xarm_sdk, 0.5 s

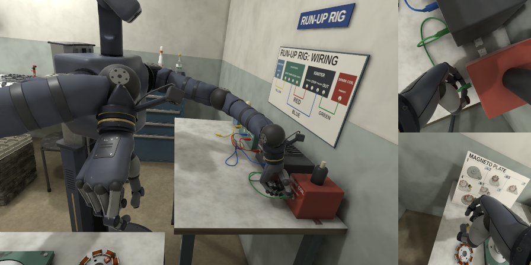R 398 -430 219, 25 5 -97, 18 -98 0, 11, tips 17 28 106, 17 66 107, 6 43 74, -10 40 66, -21 39 59. L 701 -10 43, 56 -49 -67, 29 -65 71, 0, tips 16 -36 106, 18 -56 109, 7 -45 63, -10 -43 56, -22 -42 51. Base. Camera 561 -677 494, -24 89 -38, 95 30 11
right.set_servo_cartesian([398.4, -430.4, 219.4, -180.0, -14.9, 10.2])
right.set_gripper_position(100)
right.move_thumb(17.0, 28.5, 106.4)
right.move_index(17.4, 66.2, 107.5)
right.move_middle(6.0, 43.3, 74.0)
right.move_ring(-9.6, 40.1, 65.6)
right.move_little(-21.2, 38.8, 59.3)
left.set_servo_cartesian([701.1, -9.9, 43.5, 133.6, -12.9, 37.1])
left.set_gripper_position(0)
left.move_thumb(16.0, -36.3, 105.6)
left.move_index(18.4, -56.2, 108.6)
left.move_middle(6.7, -44.9, 62.8)
left.move_ring(-10.1, -43.3, 55.9)
left.move_little(-21.8, -41.8, 51.0)
base.move(0.0, 0.0, 0.0)

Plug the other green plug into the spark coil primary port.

right.set_servo_cartesian([400.6, -429.9, 218.6, -180.0, -14.7, 10.2])
right.set_gripper_position(101)
right.move_index(17.2, 65.9, 107.3)
right.move_middle(5.8, 43.6, 73.8)
right.move_ring(-9.7, 40.1, 65.1)
right.move_little(-21.0, 38.8, 59.3)
left.set_servo_cartesian([702.1, -7.0, 44.8, 133.4, -13.3, 37.3])
left.move_thumb(21.4, -55.5, 93.7)
left.move_index(23.7, -35.3, 92.2)
left.move_middle(6.7, -45.0, 62.8)
left.move_ring(-10.2, -43.6, 55.6)
left.move_little(-21.4, -41.8, 51.0)
base.move(0.1, 0.0, 0.0)
